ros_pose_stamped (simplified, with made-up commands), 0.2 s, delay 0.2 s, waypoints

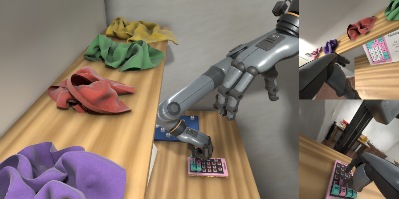R 409 -305 53, -19 8 -98, -74 65 20, 9, tips 17 29 124, 25 65 125, 6 44 75, -13 40 66. L 498 1 453, 0 0 -100, -100 0 0, 96, tips 17 13 122, 29 -106 123, 6 -107 125, -18 -107 121. Camera 825 399 715, -27 -84 -47, -95 32 -3
right_pose: {position: {x: 0.4092, y: -0.3046, z: 0.0528}, orientation: {x: 0.414, y: -0.905, z: -0.076, w: 0.069}}
right_gripper: {position: 0.0091}
right_thumb: {thumb_x: 0.0172, thumb_y: 0.0287, thumb_z: 0.1239}
right_index: {index_x: 0.0251, index_y: 0.0648, index_z: 0.1252}
right_middle: {middle_x: 0.0056, middle_y: 0.0438, middle_z: 0.0749}
right_ring: {ring_x: -0.0131, ring_y: 0.0401, ring_z: 0.0662}
left_pose: {position: {x: 0.4983, y: 0.0008, z: 0.4531}, orientation: {x: -0.707, y: 0.707, z: 0.000, w: 0.000}}
left_gripper: {position: 0.0960}
left_thumb: {thumb_x: 0.0168, thumb_y: 0.0126, thumb_z: 0.1220}
left_index: {index_x: 0.0291, index_y: -0.1060, index_z: 0.1235}
left_middle: {middle_x: 0.0056, middle_y: -0.1069, middle_z: 0.1246}
left_ring: {ring_x: -0.0180, ring_y: -0.1070, ring_z: 0.1210}

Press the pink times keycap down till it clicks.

right_pose: {position: {x: 0.4073, y: -0.3040, z: 0.0708}, orientation: {x: 0.416, y: -0.909, z: 0.002, w: 0.001}}
right_gripper: {position: 0.0118}
right_thumb: {thumb_x: 0.0168, thumb_y: 0.0265, thumb_z: 0.1240}
right_index: {index_x: 0.0248, index_y: 0.0646, index_z: 0.1253}
right_middle: {middle_x: 0.0056, middle_y: 0.0438, middle_z: 0.0750}
right_ring: {ring_x: -0.0131, ring_y: 0.0401, ring_z: 0.0658}
left_pose: {position: {x: 0.4997, y: 0.0001, z: 0.4536}, orientation: {x: -0.710, y: 0.704, z: 0.000, w: 0.000}}
